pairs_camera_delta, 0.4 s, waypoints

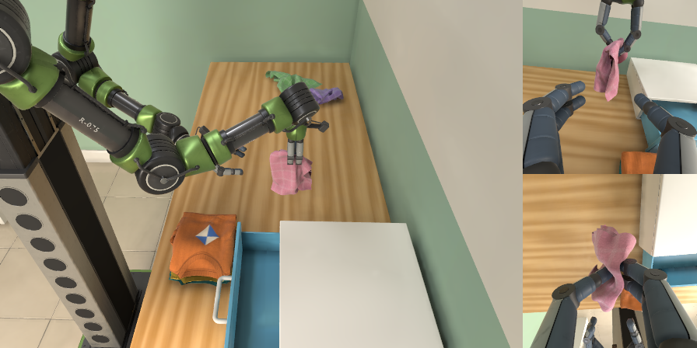R 91 -44 1118, 2 74 67, -3 67 -74, 0, tips 0 -4 141, 12 8 145, -12 7 145. L -64 -37 1145, 97 21 15, -3 67 -74, 70, tips 0 44 145, 12 -43 147, -12 -43 147. Base. Camera 1765, -1 -74 -67

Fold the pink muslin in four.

R: position x=-1 y=+7 z=-8 rotation rx=+0.0 ry=+0.0 rz=+0.1 thumb thumb_x=+0 thumb_y=+13 thumb_z=-7 index index_x=+0 index_y=-14 index_z=-7 middle middle_x=+0 middle_y=-14 middle_z=-7 | L: position x=-2 y=+7 z=-8 rotation rx=+0.1 ry=+0.0 rz=+0.0 grip=+1 thumb thumb_x=+0 thumb_y=+0 thumb_z=+0 index index_x=+0 index_y=+0 index_z=+0 middle middle_x=+0 middle_y=+0 middle_z=+0 | base forward=+1 left=+7 turn_left=+0.0
